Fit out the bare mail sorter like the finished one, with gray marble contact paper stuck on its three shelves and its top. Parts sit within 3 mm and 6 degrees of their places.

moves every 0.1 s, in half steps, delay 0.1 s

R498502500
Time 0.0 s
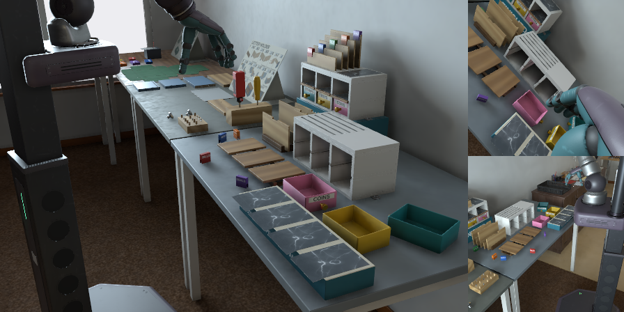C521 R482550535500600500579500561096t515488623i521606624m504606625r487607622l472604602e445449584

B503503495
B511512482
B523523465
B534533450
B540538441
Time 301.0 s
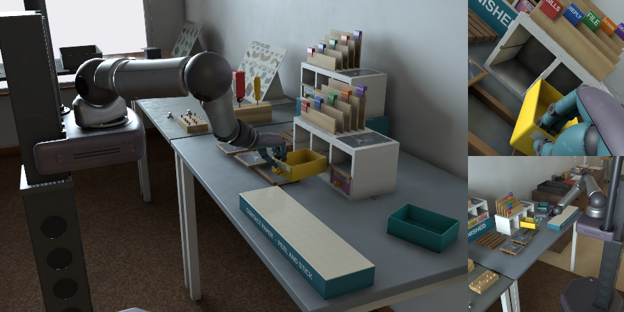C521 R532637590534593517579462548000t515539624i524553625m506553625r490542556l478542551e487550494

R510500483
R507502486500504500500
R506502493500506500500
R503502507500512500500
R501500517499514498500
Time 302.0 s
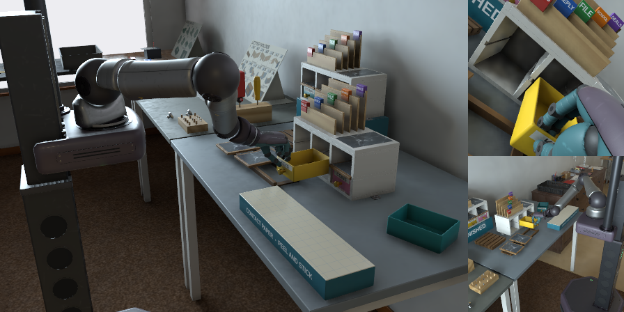C521 R534636593536593512585462536000t515539624i524553625m506553625r490542556l478542551e490552499

R517502521
R514502514
R508500508
hold
hold
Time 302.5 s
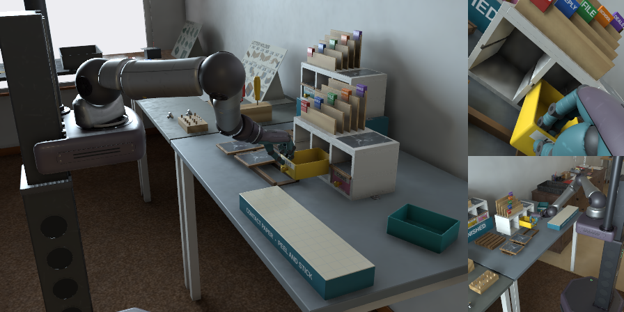C521 R537636596536593511587463533000t515539624i524553625m506553625r490542556l478542551e493553504

hold
R516502506
R532502515
R548500521500502500500e511488526
R550500522498502501500e512488528
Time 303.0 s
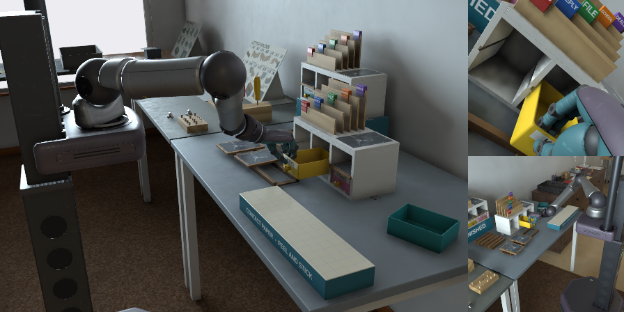C521 R540637597536593511587463533000t515539624i524553625m506553625r490542556l478542551e494552506

R551500524e512490528
R550504522e512492528
R545518520e512504528
R539532516500500500500e511516521
R526536511e508520520
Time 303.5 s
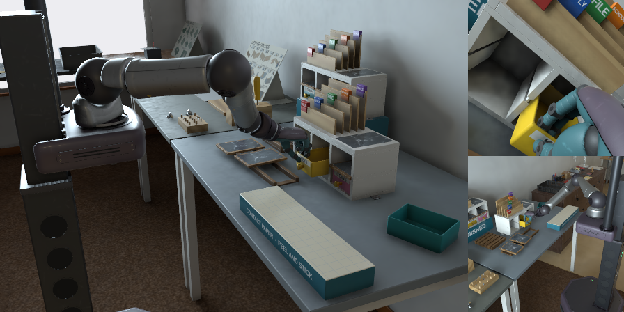C521 R551638602535593509587464533000t516539624i524553625m506553625r490542556l478542551e497553512

R518528508e506514515
R508518503e502508506
hold
hold
Rt502513496i498492497m499490495
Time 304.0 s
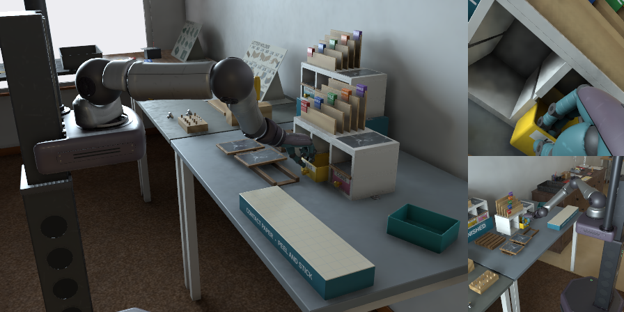C521 R555643603535593509587464533000t516539624i524553625m506553625r490542556l478542551e498558514

hold
hold
Rt501507498i499496498m500495497
Rt500500499i500500499m500500499
Rt500498500i500502500m500502500
Rt500496500i500504500m500504500
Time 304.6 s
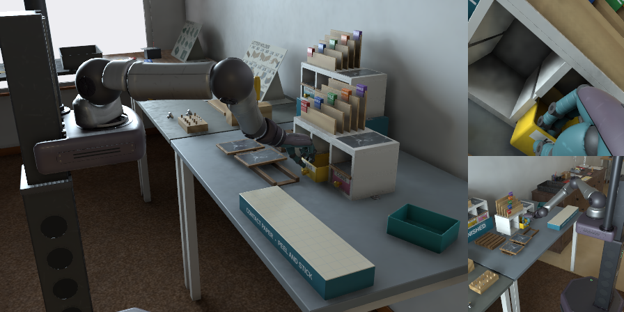C521 R555643603535593509587464533001t515538624i524554625m507554625r490542556l478542551e498558514

Rt500494500i500507500m500507500r500499502l500499501
Rt500494500m500507500r500499504l500500503
Rt500498500m500504500l500499503
Rr500499506l501498506
R500500500503498497500
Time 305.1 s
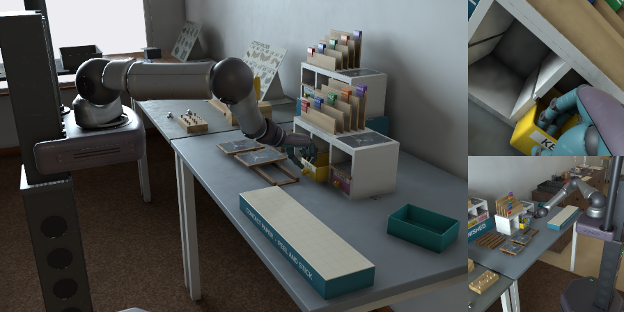C521 R555643603535593509587464533015t515532624i524561625m507562625r490541560l478541554e498558514

R500496500508494492500r500499505l500500503
R504494498513492484500r500500502l500500502
R510492502517490473500r500500502
R518494506518492466500
R525498509518496460500
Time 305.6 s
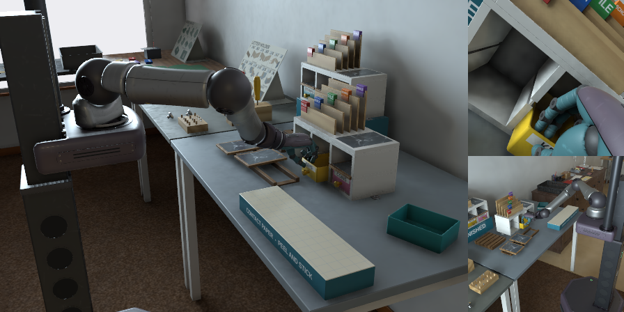C521 R556641604544588518581453534014t515532624i524561625m507561625r490540565l478539559e497562510

R527500508517498463500t500500501e485578485
R525502509515500468500e486572493
R521502509512500476500e490550498
R518502508508500482500
R518502508
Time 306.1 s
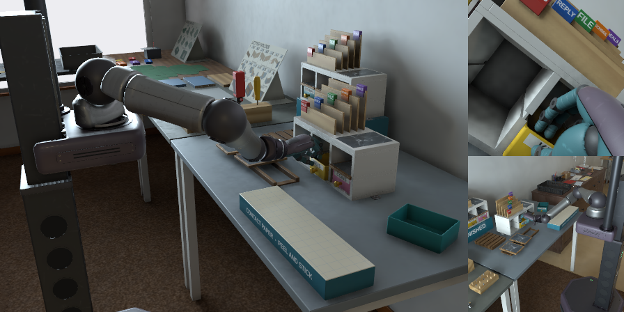C521 R562640606562573527568432529015t515532625i524561625m507561625r490540566l478539559e494579507

R518502508503500492500
R516502506504500494500t500501499
R508502503502500495500
Rt500502499
hold
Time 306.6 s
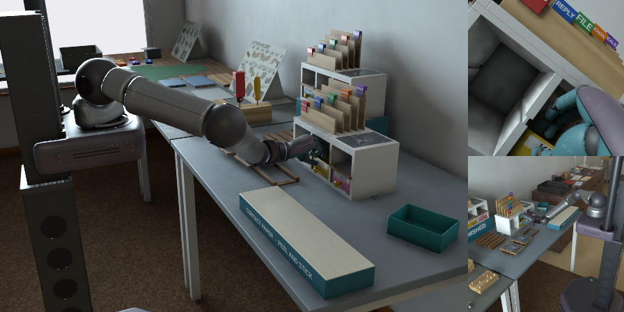C521 R565640607566569529564428527016t515530625i524561625m507561625r490540566l478539559e494582509

R503502501t500504499
hold
R500500500t501505499
R492492497
R479484491
R459480485t502505499
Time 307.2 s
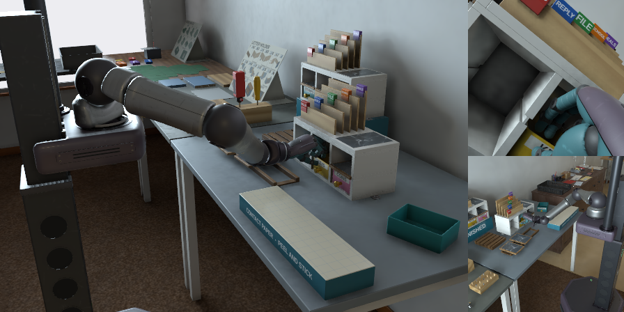C521 R565640607566569528564428527016t514531624i524561625m507561625r490540566l478539559e494582509

R441478477t501502500e484482461
R430476473t500499501
R426472473t499497501
R435472475
R448476480
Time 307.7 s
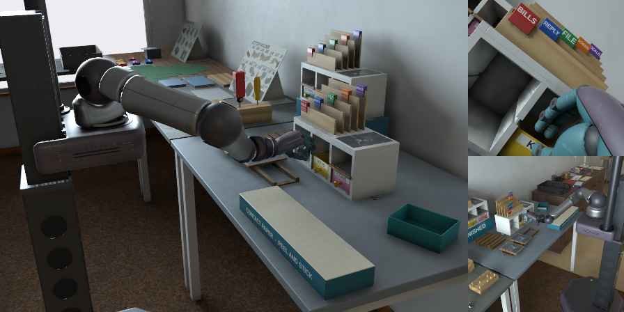C521 R554635603567569529563428527013t515534624i524561625m507561625r490540566l478539559e491579502

R469486487
hold
hold
R497500499
hold
hold
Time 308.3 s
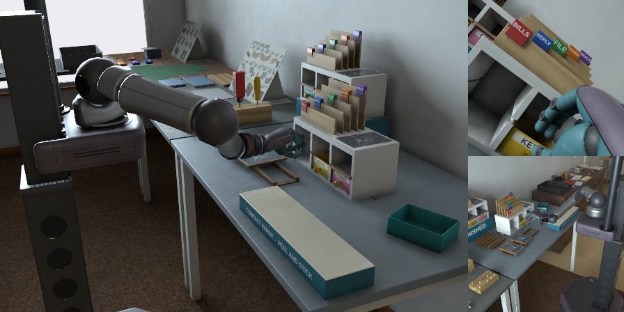C521 R547632600566569529564428527014t515532625i524561625m507561625r490540566l478539559e489576498

Rt500498500i500504501m500501500
Rt500483502i501522501m500512501r500499505l501500502
Rt500459498i500546495m500536499r499509529l501500517
Rt500442488i500558485m498554491r496545548l497519540
Rt498450483i497543484m497555483r498583535l492561539
Rt500468482i496522488r499583509l490581512
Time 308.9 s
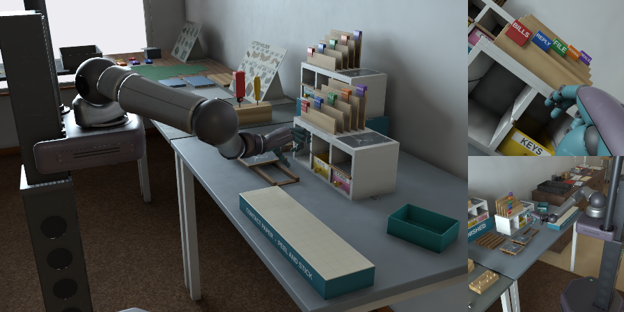C521 R547631600566569528564428527096t515486621i524612618m506604623r489561607l478545589e489576498

Ri497511492m499516490l493568486
Rt501495495m500506495r500519491l498533479
Rt501498498l500511489
R498490496502500504500t500507507i500488509m500488509r500489510l503491509
R495470489505500511500t500512510i500488510m500488510r500488510l503491510e490466476
